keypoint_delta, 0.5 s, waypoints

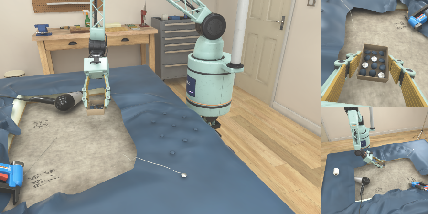R -314 508 1081, 9 66 -75, -99 0 -11, 78. Base. Camera 1375, 0 44 90, 100 1 0

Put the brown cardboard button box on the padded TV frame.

R494481514486499494494499505 B500500500
